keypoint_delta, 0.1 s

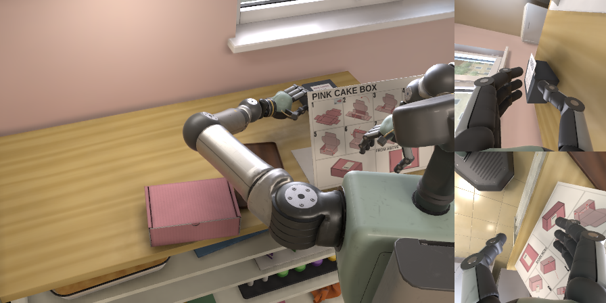R 458 882 983, -12 98 13, -71 -18 68, 83, tips 0 -51 145, 23 50 147, 0 50 147, -23 49 147. L 300 958 1335, 85 18 49, -10 98 -19, 26, tips 0 22 145, 23 -21 146, 0 -21 146, -23 -21 146. Base. Camera 1920, 2 67 75, 100 -3 0

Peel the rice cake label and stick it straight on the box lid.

R500500500503501497497499503t500500500i500500500m500500500r500500500 L529512504500496502498505500t500499500i500499500m500499500r500499500 B500500500
